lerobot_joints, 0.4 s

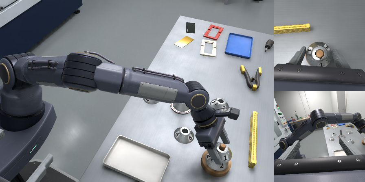R joints -1 14 -7 108 65 87 66, 386 -63 331, -10 99 -7, 98 9 -16, 110. L joints -14 69 -65 52 62 47 139, 759 309 85, 56 -1 -83, -2 -100 0, 74. Torso joints 509. Camera 727 -214 798, -33 62 -71, 88 47 1
{"right_j1.pos": -1.0, "right_j2.pos": 14.5, "right_j3.pos": -7.1, "right_j4.pos": 108.5, "right_j5.pos": 65.1, "right_j6.pos": 87.4, "right_j7.pos": 65.9, "right_grip.pos": 100, "left_j1.pos": -14.2, "left_j2.pos": 68.6, "left_j3.pos": -64.5, "left_j4.pos": 51.7, "left_j5.pos": 62.1, "left_j6.pos": 46.6, "left_j7.pos": 139.5, "left_grip.pos": 67, "t1.pos": 509.3}

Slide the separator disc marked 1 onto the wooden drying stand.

{"right_j1.pos": -1.0, "right_j2.pos": 14.5, "right_j3.pos": -7.1, "right_j4.pos": 108.5, "right_j5.pos": 65.1, "right_j6.pos": 87.5, "right_j7.pos": 65.9, "right_grip.pos": 100, "left_j1.pos": -12.4, "left_j2.pos": 71.2, "left_j3.pos": -61.3, "left_j4.pos": 52.9, "left_j5.pos": 63.9, "left_j6.pos": 42.1, "left_j7.pos": 136.3, "left_grip.pos": 65, "t1.pos": 509.3}
